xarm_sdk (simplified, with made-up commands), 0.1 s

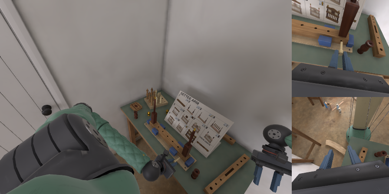R 590 -131 248, -62 -26 -74, -39 92 0, 46. L 463 203 74, 80 -13 -59, -15 -99 2, 14. Base. Camera 120 67 834, 53 59 -61, 74 -67 0
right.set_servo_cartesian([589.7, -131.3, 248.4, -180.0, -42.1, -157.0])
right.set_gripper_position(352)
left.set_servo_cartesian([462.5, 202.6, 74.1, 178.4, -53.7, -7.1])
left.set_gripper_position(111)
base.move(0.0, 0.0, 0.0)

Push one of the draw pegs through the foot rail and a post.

left.set_servo_cartesian([465.2, 200.9, 43.2, 178.7, -62.9, -7.4])
left.set_gripper_position(1)
base.move(0.1, 0.0, 0.0)
